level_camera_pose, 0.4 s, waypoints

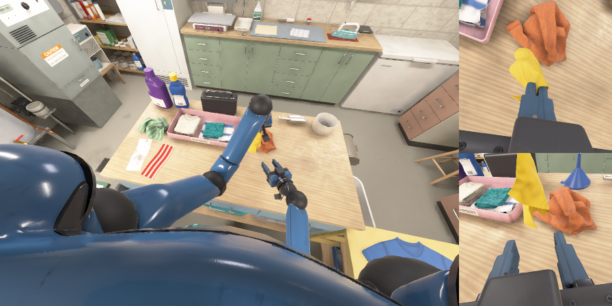R 192 665 350, -26 37 89, 96 0 28, 47. L 140 559 482, 16 92 35, 99 -16 -2, 2. Base. Camera 850, 0 85 53, 100 0 0
R548666338474537589596500528047 L535640371516592535599484498002 B500500500

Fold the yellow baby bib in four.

R545666338480537591598500522047 L537640371510594533596483520000
